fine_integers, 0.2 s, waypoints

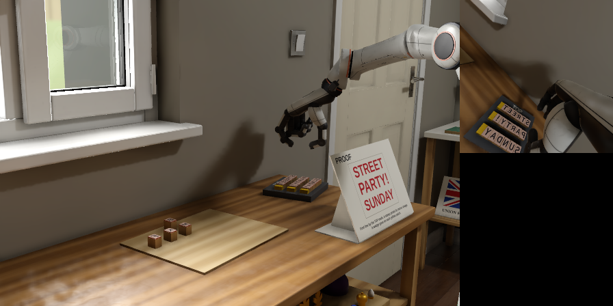R 677 -412 880, 0 0 -100, 100 -3 0, 30, tips 23 30 157, 23 102 158, 9 62 105, -14 57 94, -30 56 85. Base. Camera 179 1162 1218, 42 -88 -21, -90 -43 1
67696,-41223,88004,-22492,-21900,50,2978,2297,3048,15662,2300,10160,15783,909,6152,10494,-1407,5693,9380,-3038,5577,8480,0,0,0

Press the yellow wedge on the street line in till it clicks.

done
